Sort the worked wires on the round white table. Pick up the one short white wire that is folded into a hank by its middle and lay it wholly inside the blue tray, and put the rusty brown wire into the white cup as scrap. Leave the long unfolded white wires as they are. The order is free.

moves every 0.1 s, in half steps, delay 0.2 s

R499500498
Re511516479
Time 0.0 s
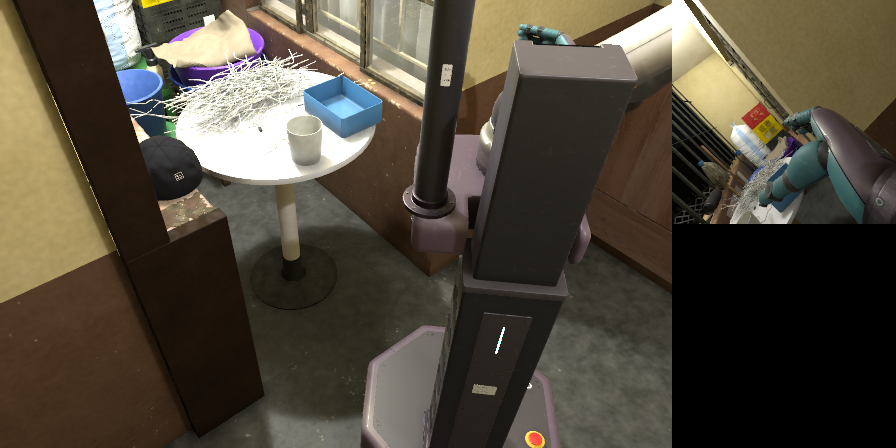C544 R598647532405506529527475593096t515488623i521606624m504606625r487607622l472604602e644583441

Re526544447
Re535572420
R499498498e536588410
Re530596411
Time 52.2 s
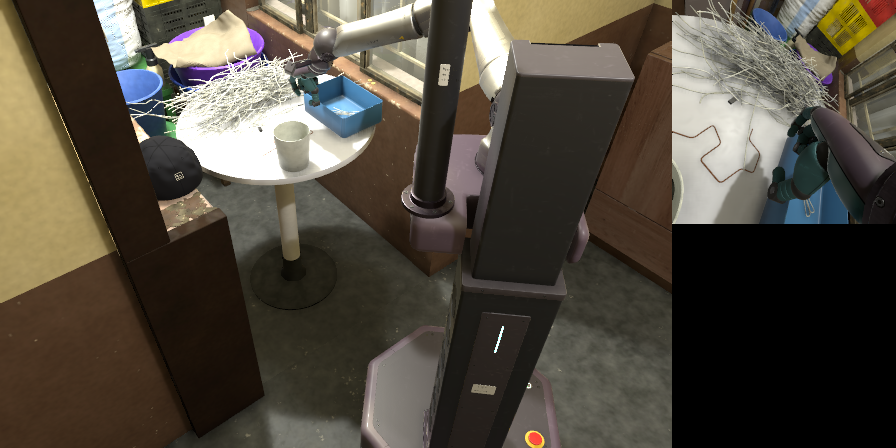C544 R473712586503600502440500580030t516515607i516578608m507544574r490540566l479539559e565625532

R501538497
R501516497
hold
hold
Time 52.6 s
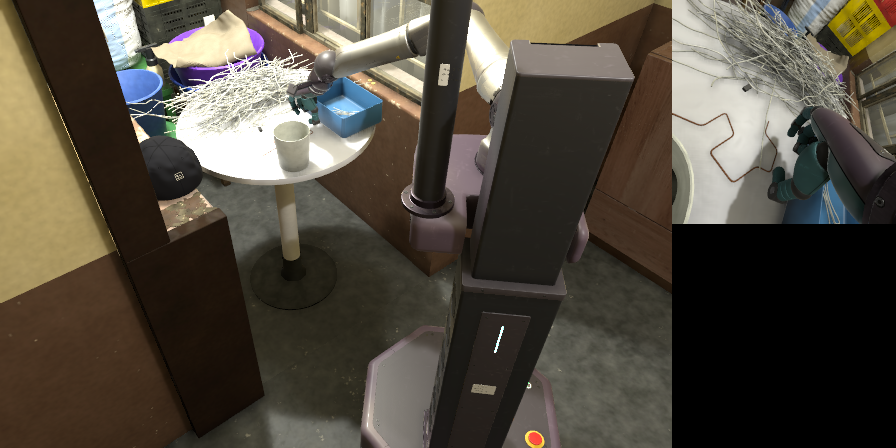C544 R472725586503600502438501579030t516515607i516578608m507544574r490540566l479539559e563634532

hold
R506514499
R510530501
R507540500
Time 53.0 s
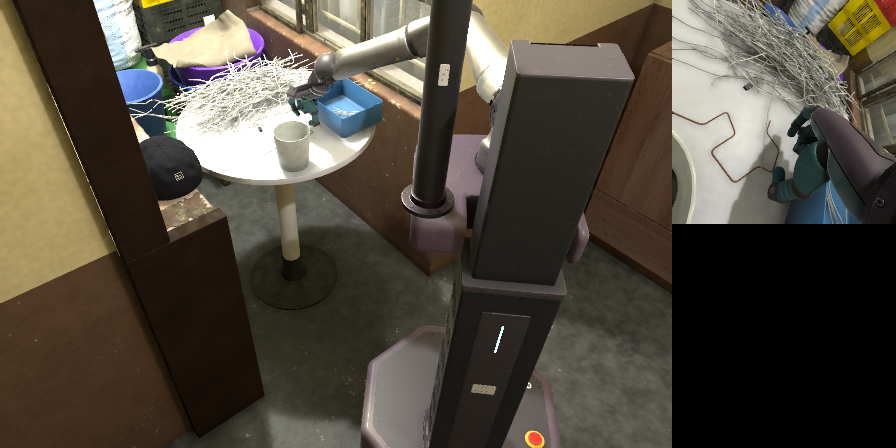C544 R472726586503600502438500579030t516515607i516578608m507544574r490540566l479539559e563635532

R504536500
R502528496
R502520499
R501512497
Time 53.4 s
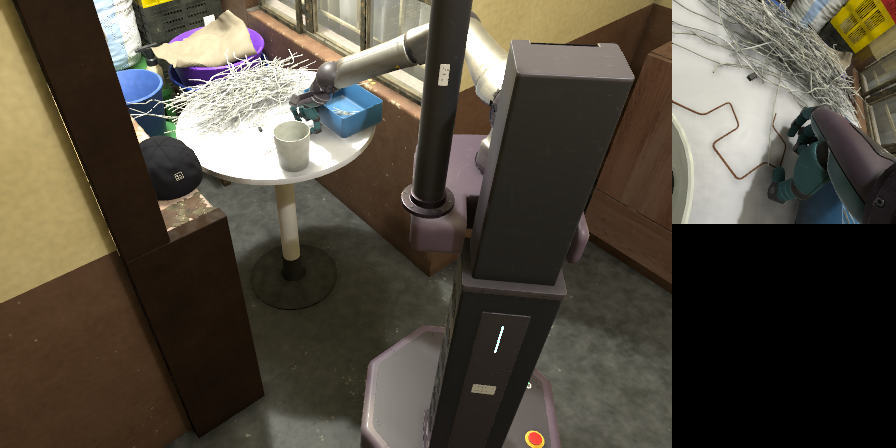C544 R473733586503600502438501579030t516515607i516578608m507544574r490540566l479539559e562638532

hold
hold
Rt500504499i500496500
Rt500502500i500498500
Rt501504499i501495499m500500498r500500498l500501498
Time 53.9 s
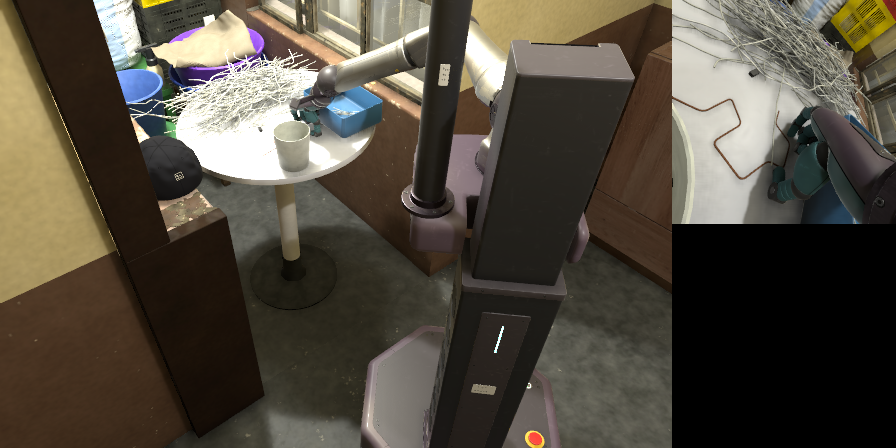C544 R473735586503600502438500579030t516515607i516578607m507544574r490540566l479539559e561640532

Rt501505499i501495499m500500497r500500497l501500497
Rm500500497l501500497
Rt500504500i500497500m500500497r500500497l501501497
Ri500497500m500500497r500500497l501501498
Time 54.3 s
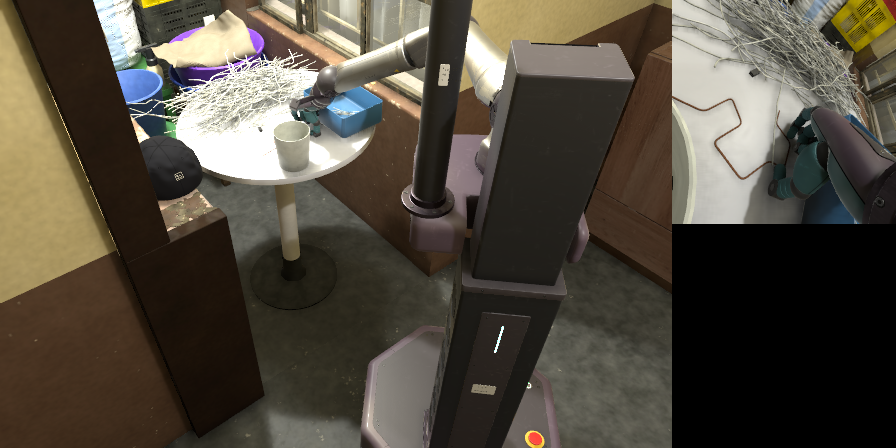C544 R473735586503600502438500579024t516520606i517573606m507544572r490540564l479539558e561640532

R505498492500510500500t500503499m500500497l500500498
R507498484500520500500t500504499i500496500m500500497r500501497l500500498
R509498476500530500500t500502499i500497500m500500497
R511500472500536500500i500498500m500500499l500501499
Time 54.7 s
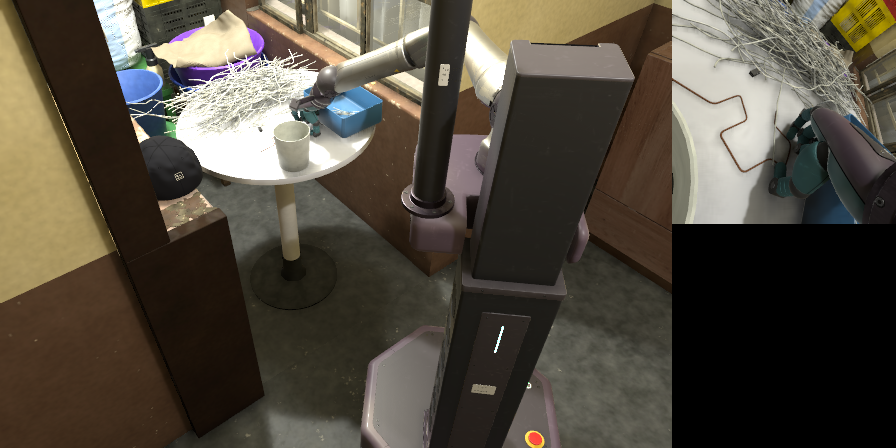C544 R473735586503600502440500580022t516521606i517572607m507544568r490540561l479540555e561640532

R513498471500538500500t501501500m500500501r500501501l500501501e490498499
R515498470502540499500i500499500m500500503r500500502l500500502e492502498
R518498468502540499500m500500503r500500503l501499503e492500498
R520498464500538500500m500500503r500499503
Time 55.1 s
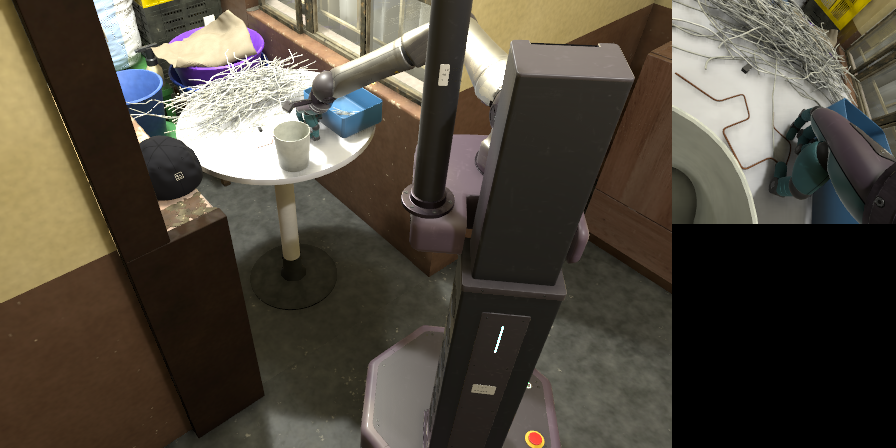C544 R475735581503600501457500590021t516522606i517572607m507544566r490541559l478541553e560638532

R524498462500536500500l501500502
R527498460500534500500i500499500m500500502r500500502
R525498464500528500500l500500501
R521498469500522500500m500500502
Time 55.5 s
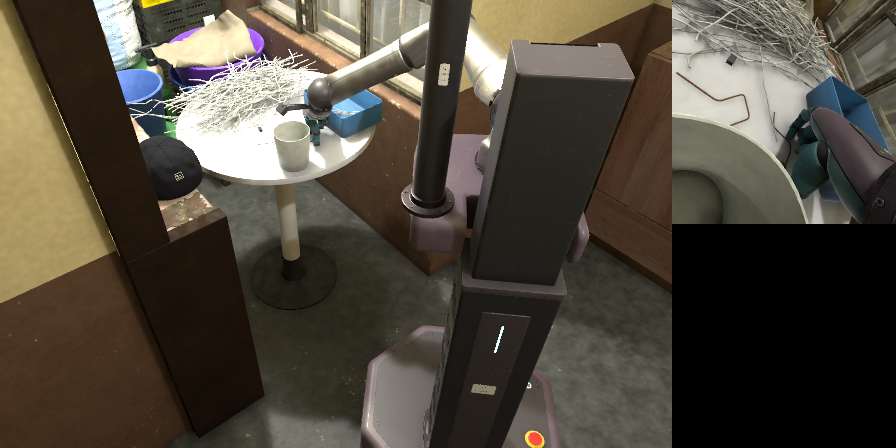C544 R478735575503600501480500598021t517522606i517572607m507544570r490540562l479540556e559637532

R514498480r500500501l500499501
hold
hold
hold
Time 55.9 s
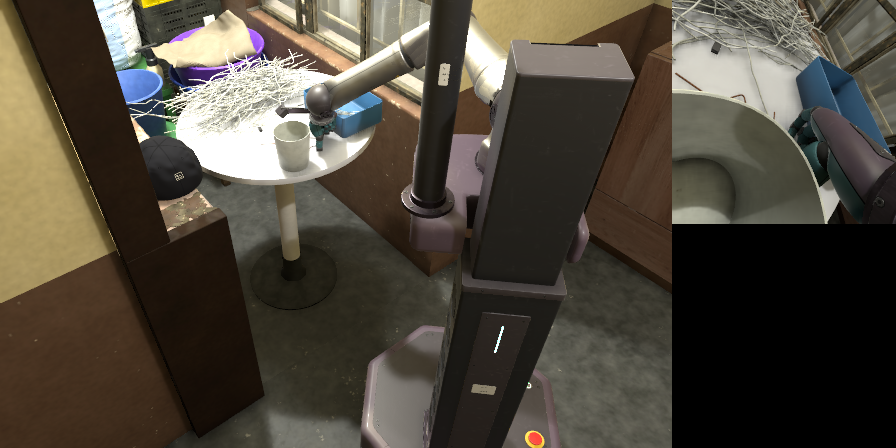C544 R482735570503600500494500600021t517522606i517572607m507544572r490541564l479539557e559636532

R508498493500510500500
R515500486500520500500
R521500478500528500500r500500501
R527500472499532498500
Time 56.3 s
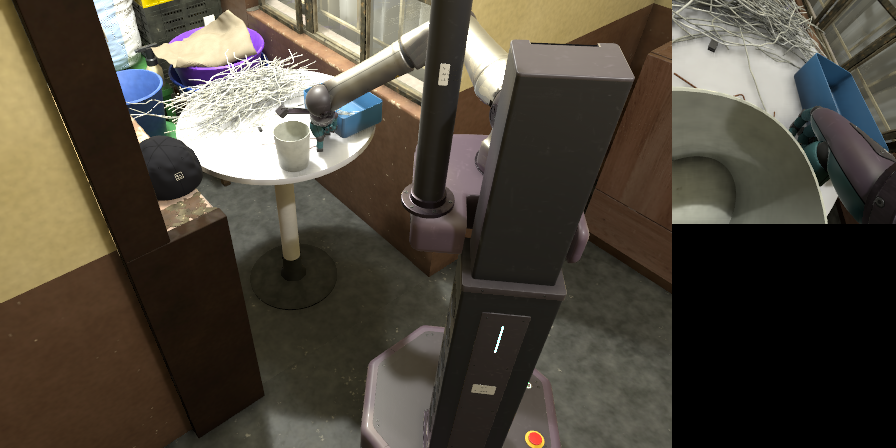C544 R483735569503600500498500600021t517522606i517572607m507544572r490541564l479539558e559636532

R534498468499528498500
R541498463500520500500
R544500461500514500500e524498504
R544500461500510500500e526498505
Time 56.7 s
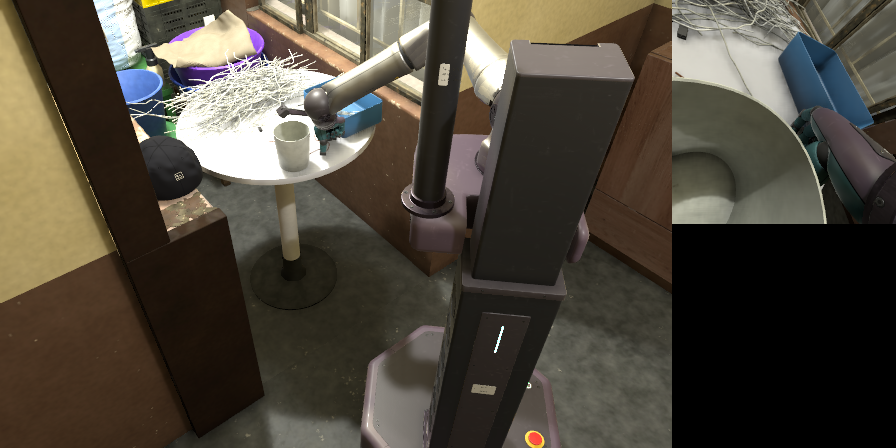C544 R488735565503600499516500599021t517522606i517572607m507544572r490541565l479539558e559636531

R538500463500508500500e524500504
R535498465500506500500
R523498477
hold
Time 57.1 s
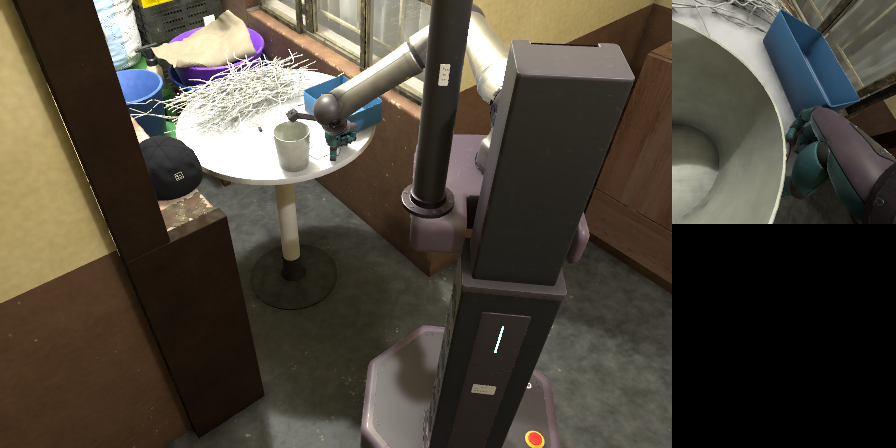C544 R495735558503600500522500598021t517522606i517572607m507544572r490541565l479539558e564635532

R504500495
hold
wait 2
Rt500504499i501496499m500500499r500500498l500501499
Rt500505499i501495499m500500497r500500497l501500497
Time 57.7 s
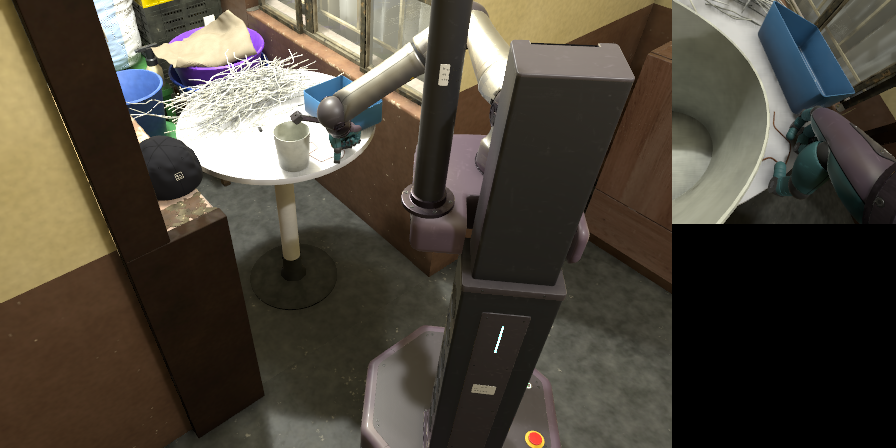C544 R497735556503600499523500597021t517522606i517572607m507544572r490541565l479539558e565634532

Rl501501497
Rm500500497r500500497
Rm500500497r500500497l500500498
Ri500498500m500500497l500500498
